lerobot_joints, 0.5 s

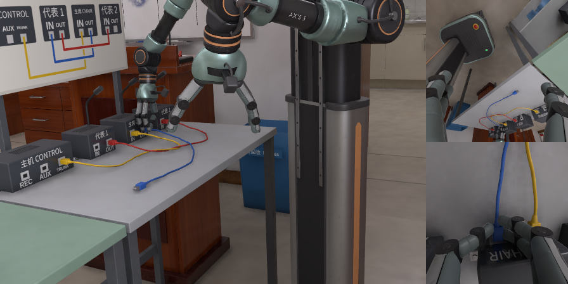R joints -38 51 50 107 -39 -99, 92 -637 820, 14 11 -98, 83 53 18, 7, tips 0 -13 143, 12 9 146, -12 14 146. L joints -14 1 120 24 -108 165, 316 156 999, -7 -36 -93, 93 -36 7, 126, tips 0 75 145, 12 -74 147, -12 -74 147. Torso joints 932. Base. Camera 765 881 1194, -50 -82 -26, -84 53 -6
{"right_j1.pos": -37.7, "right_j2.pos": 50.6, "right_j3.pos": 50.1, "right_j4.pos": 106.9, "right_j5.pos": -39.0, "right_j6.pos": -99.2, "right_grip.pos": 5, "right_thumb_x.pos": 0.0, "right_thumb_y.pos": -12.5, "right_thumb_z.pos": 143.3, "right_index_x.pos": 11.5, "right_index_y.pos": 9.4, "right_index_z.pos": 145.8, "right_middle_x.pos": -11.5, "right_middle_y.pos": 13.5, "right_middle_z.pos": 146.2, "left_j1.pos": -14.4, "left_j2.pos": 1.5, "left_j3.pos": 119.6, "left_j4.pos": 23.9, "left_j5.pos": -108.0, "left_j6.pos": 165.2, "left_grip.pos": 100, "left_thumb_x.pos": 0.0, "left_thumb_y.pos": 75.1, "left_thumb_z.pos": 145.4, "left_index_x.pos": 11.5, "left_index_y.pos": -74.1, "left_index_z.pos": 146.5, "left_middle_x.pos": -11.5, "left_middle_y.pos": -74.1, "left_middle_z.pos": 146.5, "t1.pos": 931.7, "forward.pos": 0.0, "left.pos": 0.0, "turn_left.pos": 0.0}

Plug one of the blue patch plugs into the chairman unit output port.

{"right_j1.pos": -36.9, "right_j2.pos": 50.6, "right_j3.pos": 49.0, "right_j4.pos": 106.9, "right_j5.pos": -39.9, "right_j6.pos": -99.9, "right_grip.pos": 25, "right_thumb_x.pos": 0.0, "right_thumb_y.pos": -25.4, "right_thumb_z.pos": 145.4, "right_index_x.pos": 11.5, "right_index_y.pos": 24.0, "right_index_z.pos": 146.7, "right_middle_x.pos": -11.5, "right_middle_y.pos": 23.8, "right_middle_z.pos": 146.2, "left_j1.pos": -14.4, "left_j2.pos": 1.3, "left_j3.pos": 119.6, "left_j4.pos": 23.7, "left_j5.pos": -108.0, "left_j6.pos": 165.2, "left_grip.pos": 100, "left_thumb_x.pos": 0.0, "left_thumb_y.pos": 75.2, "left_thumb_z.pos": 145.4, "left_index_x.pos": 11.5, "left_index_y.pos": -74.1, "left_index_z.pos": 146.5, "left_middle_x.pos": -11.5, "left_middle_y.pos": -74.1, "left_middle_z.pos": 146.5, "t1.pos": 931.8, "forward.pos": -0.1, "left.pos": 0.3, "turn_left.pos": 0.0}
